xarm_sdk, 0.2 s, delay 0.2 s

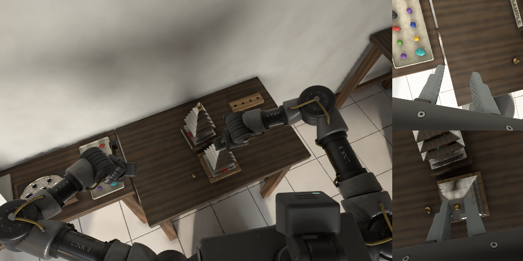R 544 12 1012, 37 9 -92, 24 -97 0, 21. L 476 399 1053, 35 -7 -93, -20 -98 0, 40. Base. Camera 39 190 2095, 47 -6 -88, -17 -99 -2
right.set_servo_cartesian([543.7, 12.0, 1011.8, 179.9, -22.5, 13.6])
right.set_gripper_position(162)
left.set_servo_cartesian([476.2, 399.3, 1052.5, -179.8, -21.0, -11.9])
left.set_gripper_position(309)
base.move(0.0, 0.0, 0.0)

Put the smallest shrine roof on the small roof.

right.set_servo_cartesian([543.9, 12.2, 1010.5, 180.1, -22.0, 13.6])
right.set_gripper_position(278)
left.set_servo_cartesian([476.6, 399.2, 1052.3, -179.8, -21.0, -11.9])
